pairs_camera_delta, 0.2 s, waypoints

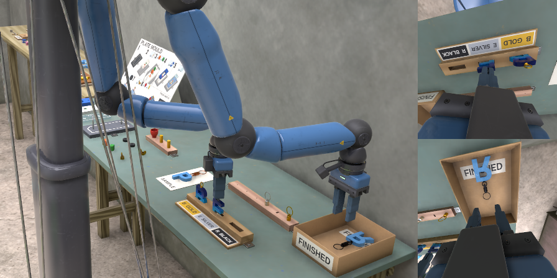R 354 192 1511, -4 92 39, 56 34 -76, 34. L 28 155 1641, -4 92 39, -21 -39 90, 2. Base. Camera 860, 5 -92 -38

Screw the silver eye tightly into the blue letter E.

R: position x=+0 y=+0 z=+0 rotation rx=+0.0 ry=+0.0 rz=+0.1 grip=-1 | L: position x=-1 y=+1 z=+1 rotation rx=-0.7 ry=+12.9 rz=+5.4 grip=+20 | base forward=+0 left=+0 turn_left=+0.0
